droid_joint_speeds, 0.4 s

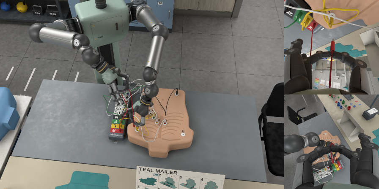R joints 134 30 -113 79 -44 27 -149, 719 -71 495, 54 52 -67, 64 -76 -8, 0, tips 0 -10 129, 23 77 145, 0 4 132, -23 78 145. L joints 106 4 -119 51 -40 39 -5, 739 -62 208, 16 -52 -84, 96 29 0, 1, tips 0 11 129, 23 -81 144, 0 -8 131, -23 -80 144. Torso joints 680. Base. Camera 1515 -292 1571, -56 21 -81, 37 93 -2

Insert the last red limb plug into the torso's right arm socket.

[0.03, -0.12, -0.01, -0.07, -0.08, -0.01, 0.08, 1.00, 0.000, 0.000, 0.000, 0.000, 0.000, 0.000, 0.000, 0.000, 0.000, 0.000, 0.000, 0.000, 0.05, 0.07, -0.05, -0.09, -0.04, 0.12, -0.05, 1.00, 0.000, 0.000, 0.000, 0.000, 0.003, 0.002, 0.000, 0.000, 0.000, 0.000, 0.003, 0.001, 0.000, 0.000, 0.000, 0.000]
